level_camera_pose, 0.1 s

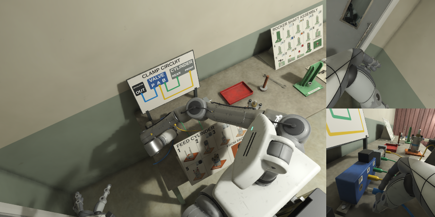R -151 1131 593, -7 83 56, 90 -19 39, 0, tips 18 39 122, 19 62 123, 7 49 67, -11 47 59. L -407 759 162, -25 32 91, 96 -1 27, 104, tips 9 10 133, 25 -112 135, 6 -113 135, -11 -113 131. Base. Camera 1990, -14 82 56, 99 17 0
R462783398493583556590481539000t500500500i500500500m500500500r500500500 L398690291475532591596499527104t500500500i500500500m500500500r500500500 B500500500

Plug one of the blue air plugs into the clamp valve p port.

Rt502510496i502491495 L398690291475532591596500527104
